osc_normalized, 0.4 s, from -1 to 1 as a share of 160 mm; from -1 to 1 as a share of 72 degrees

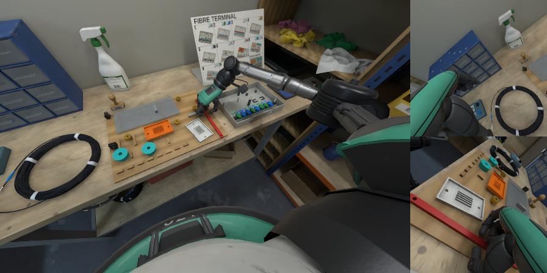R 507 -170 912, 0 4 -100, -16 99 4, 12, tips 17 28 106, 17 66 108, 7 43 74, -10 40 66, -22 39 60. L 361 378 1302, 0 -1 -100, -99 -16 0, 96, tips 15 12 123, 21 -106 124, 4 -106 125, -13 -107 122, -28 -104 102. Base. Head -18 52. Camera 94 -23 1364, 54 -19 -82, -30 -95 2

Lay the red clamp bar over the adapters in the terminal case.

[-0.004, -0.002, -0.028, 0.000, 0.000, 0.000, 0.80, 0.000, 0.015, 0.003, 0.002, -0.017, 0.001, 0.000, 0.000, 0.000, 0.000, 0.000, 0.000, 0.000, 0.000, 0.000, 0.000, 0.000, 0.000, 0.000, 0.000, 0.000, -1.00, 0.000, 0.000, 0.000, 0.000, 0.000, 0.000, 0.000, 0.000, 0.000, 0.000, 0.000, 0.000, 0.000, 0.000, 0.000, 0.000, 0.000, 0.000, 0.000, 0.000]
